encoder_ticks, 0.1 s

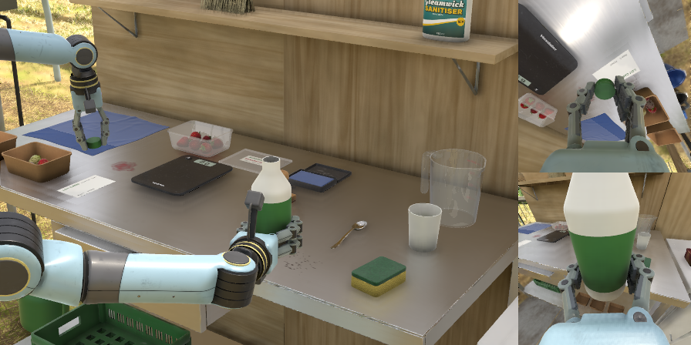R joints 41 -11 38 83 -55 79, 661 81 182, 43 90 -9, 90 -43 1, 61. L joints -8 74 69 73 -72 76, 327 730 127, 5 11 -99, -99 -9 -6, 33. Torso joints 628. Camera 457 -1163 791, 13 92 -37, 99 -15 -1
2510,1924,2475,2998,1417,2949,61,1962,2887,2836,2873,1225,2912,33,628

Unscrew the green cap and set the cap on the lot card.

2510,1925,2475,2998,1416,2949,52,2072,2799,2658,2822,1192,2716,20,628
